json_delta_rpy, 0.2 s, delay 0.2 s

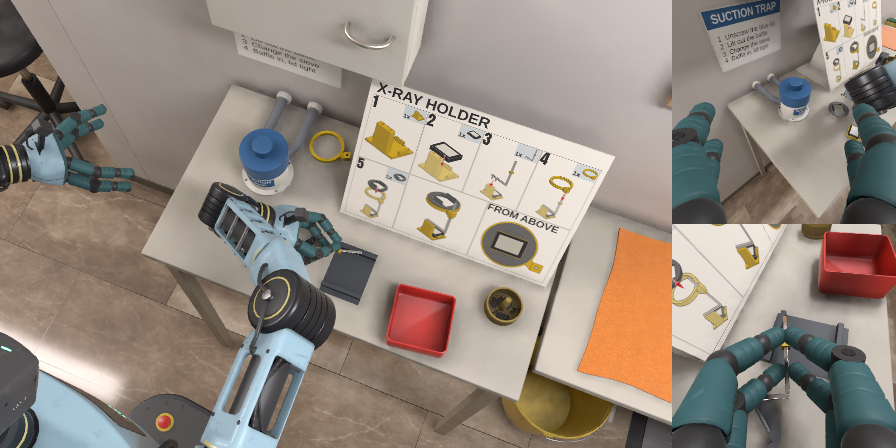R 553 -153 62, 30 -74 -60, -93 -38 0, 0, tips 19 -6 131, 19 7 131, -19 11 132, -19 -6 131. L 472 207 255, 74 -52 -42, -58 -82 0, 112, tips 19 66 131, 19 -66 131, -19 -66 131, -19 66 131. Base. Camera 154 -375 1252, 34 18 -92, 46 -89 0

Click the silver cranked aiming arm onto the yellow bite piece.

{"right": {"position": {"x": -0.3, "y": -0.6, "z": 0.7}, "rotation": {"roll": 0.2, "pitch": 0.1, "yaw": 1.3}}}
